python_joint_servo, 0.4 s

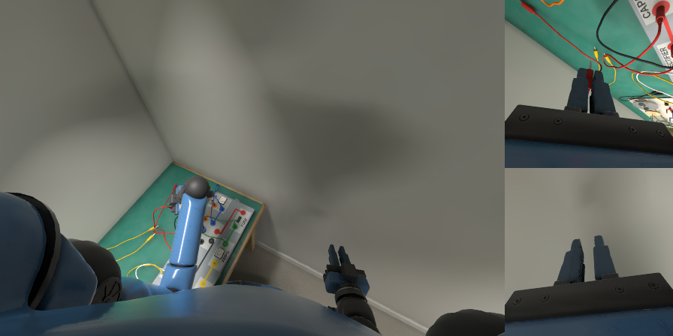R joints 0 -62 144 -1 -21 1, 283 -216 274, 87 0 -49, 0 100 0, 18. L joints 2 -8 117 -36 -105 97, 374 356 187, -2 57 -82, -94 -29 -18, 10. Torso joints 824. Base. Camera 101 11 919, 57 9 -82, 16 -99 0
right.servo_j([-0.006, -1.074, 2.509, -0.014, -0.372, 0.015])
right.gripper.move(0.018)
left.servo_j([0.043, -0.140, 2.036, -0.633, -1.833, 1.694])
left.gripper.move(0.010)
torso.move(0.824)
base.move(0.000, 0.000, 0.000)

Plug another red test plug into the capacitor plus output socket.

left.servo_j([-0.277, -0.166, 1.935, -0.776, -1.910, 1.718])
left.gripper.move(0.000)
